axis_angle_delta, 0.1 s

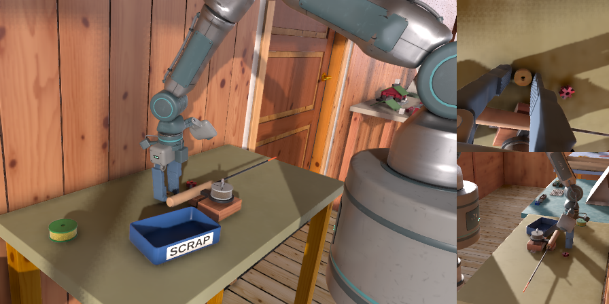R 624 23 16, 0 -13 -99, 8 -99 13, 40. Camera 2 755 466, 50 -80 -32, -82 -56 11

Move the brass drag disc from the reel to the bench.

position: -0.1 0.1 2.8; rotation: -0.87 0.18 0.46 0.2
